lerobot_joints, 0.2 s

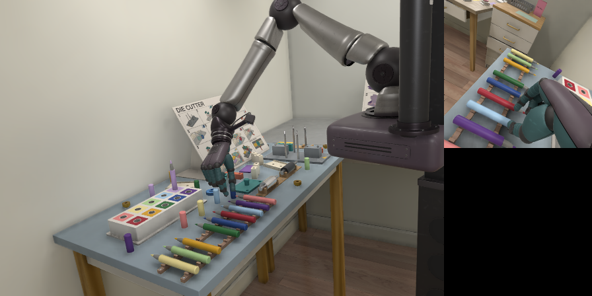R joints -7 57 31 97 23 41 -96, 358 319 73, -26 -6 -96, -31 95 3, 10, tips 15 29 125, 16 65 126, 7 43 74, -10 40 66, -21 39 59. Torso joints 734. Base. Camera -356 853 420, 78 -58 -25, -61 -78 -11
{"j1.pos": -6.8, "j2.pos": 57.2, "j3.pos": 30.6, "j4.pos": 96.6, "j5.pos": 23.5, "j6.pos": 40.7, "j7.pos": -95.7, "grip.pos": 10, "thumb_x.pos": 15.3, "thumb_y.pos": 29.2, "thumb_z.pos": 124.6, "index_x.pos": 15.6, "index_y.pos": 64.5, "index_z.pos": 125.6, "middle_x.pos": 6.7, "middle_y.pos": 43.3, "middle_z.pos": 74.3, "ring_x.pos": -9.7, "ring_y.pos": 40.4, "ring_z.pos": 65.8, "little_x.pos": -21.1, "little_y.pos": 38.8, "little_z.pos": 59.3, "t1.pos": 734.3, "forward.pos": 0.0, "left.pos": 0.0, "turn_left.pos": 0.0}

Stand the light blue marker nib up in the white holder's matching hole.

{"j1.pos": -9.3, "j2.pos": 60.5, "j3.pos": 27.6, "j4.pos": 92.9, "j5.pos": 24.6, "j6.pos": 49.7, "j7.pos": -90.2, "grip.pos": 10, "thumb_x.pos": 15.4, "thumb_y.pos": 29.1, "thumb_z.pos": 124.7, "index_x.pos": 15.6, "index_y.pos": 64.4, "index_z.pos": 125.6, "middle_x.pos": 6.6, "middle_y.pos": 43.3, "middle_z.pos": 74.5, "ring_x.pos": -9.8, "ring_y.pos": 40.4, "ring_z.pos": 65.7, "little_x.pos": -20.8, "little_y.pos": 38.8, "little_z.pos": 59.3, "t1.pos": 733.5, "forward.pos": 0.0, "left.pos": 0.0, "turn_left.pos": 0.0}
